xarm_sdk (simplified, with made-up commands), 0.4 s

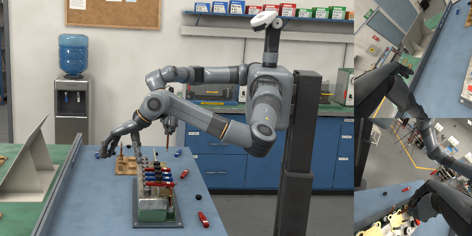R 443 187 273, 6 6 -100, -71 70 0, 0, tips 17 39 123, 24 55 124, 6 50 124, -13 41 58. L 541 541 268, 5 16 -99, -96 26 -1, 96, tips 17 13 122, 29 -106 123, 6 -107 125, -18 -107 121. Base. Camera 223 1826 719, 11 -97 -23, -99 -13 5
right.set_servo_cartesian([443.1, 186.9, 272.9, -179.9, 5.1, -134.4])
right.set_gripper_position(0)
right.move_thumb(17.3, 39.4, 123.0)
right.move_index(24.2, 55.3, 124.2)
right.move_middle(5.6, 50.0, 124.3)
right.move_ring(-13.4, 41.4, 58.0)
left.set_servo_cartesian([540.9, 540.9, 268.4, -179.6, 9.8, -105.3])
left.set_gripper_position(850)
left.move_thumb(16.9, 12.6, 122.0)
left.move_index(29.1, -106.0, 123.5)
left.move_middle(5.6, -106.9, 124.6)
left.move_ring(-18.0, -107.0, 121.0)
base.move(0.0, 0.0, 0.0)

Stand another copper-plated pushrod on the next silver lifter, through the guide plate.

right.set_servo_cartesian([441.5, 192.8, 210.2, -180.5, 5.1, -133.7])
right.set_gripper_position(5)
right.move_thumb(18.0, 44.3, 121.4)
right.move_index(24.2, 51.4, 122.7)
right.move_middle(5.6, 48.9, 123.8)
right.move_ring(-13.4, 42.4, 57.0)
left.set_servo_cartesian([541.5, 540.0, 268.9, -179.6, 9.8, -105.3])
